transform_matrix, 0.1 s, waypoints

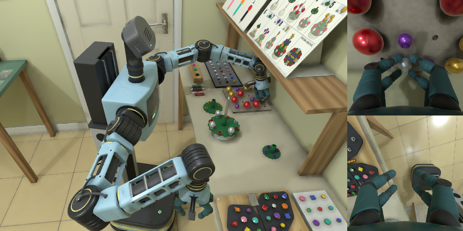R 336 -422 939, 0 0 -100, -100 -1 0, 36, tips 19 -26 131, 19 26 131, -19 26 131, -19 -26 131. L 652 370 817, 26 7 -96, -27 96 0, 13, tips 18 15 129, 19 -14 129, -19 -15 129, -19 15 129. Base. Camera 340 -765 1601, -13 74 -65, 99 17 0
right matrix: 0.014 -1.000 -0.004 0.336 -1.000 -0.014 -0.004 -0.422 0.004 0.004 -1.000 0.939; gripper: 0.036; thumb: 0.019 -0.026 0.131; index: 0.019 0.026 0.131; middle: -0.019 0.026 0.131; ring: -0.019 -0.026 0.131
left matrix: -0.926 -0.271 0.263 0.652 -0.261 0.963 0.073 0.370 -0.273 -0.001 -0.962 0.817; gripper: 0.013; thumb: 0.018 0.015 0.129; index: 0.019 -0.014 0.129; middle: -0.019 -0.015 0.129; ring: -0.019 0.015 0.129
base: 0.000 0.000 0.000

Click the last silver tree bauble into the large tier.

right matrix: 0.016 -1.000 -0.002 0.336 -1.000 -0.016 -0.002 -0.422 0.002 0.002 -1.000 0.939
left matrix: -0.923 -0.271 0.273 0.652 -0.262 0.962 0.072 0.370 -0.283 -0.005 -0.959 0.816; gripper: 0.026; thumb: 0.018 0.021 0.130; index: 0.019 -0.021 0.131; middle: -0.019 -0.021 0.131; ring: -0.019 0.021 0.131
